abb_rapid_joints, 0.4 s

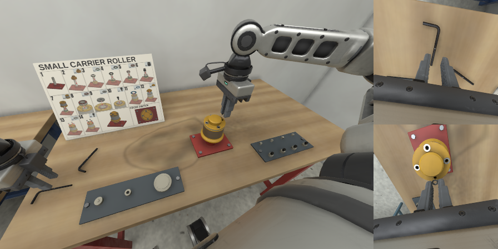R joints 121 73 -111 122 102 -93 -31, 350 -304 156, 0 0 -100, 98 -20 0, 12. L joints 98 57 -108 107 91 -78 -55, 425 259 48, 0 0 -100, 96 -26 0, 22. Torso joints 364. Base. Camera 113 -37 420, 64 -32 -70, -45 -89 0
T_ROB_R: MoveAbsJ [121.1,73.3,-110.9,122.2,102.1,-93.4,-30.8], vmax, fine, tool0;
T_ROB_R: g_MoveTo 11.7;
T_ROB_L: MoveAbsJ [98.1,56.8,-108.0,107.4,90.7,-78.1,-55.4], vmax, fine, tool0;
T_ROB_L: g_MoveTo 21.7;
Set_torso [364.0];
Set_base [0.0,0.0,0.0];

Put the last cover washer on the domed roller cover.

T_ROB_R: MoveAbsJ [119.0,74.1,-111.7,123.1,99.8,-91.3,-31.3], vmax, fine, tool0;
T_ROB_R: g_MoveTo 9.2;
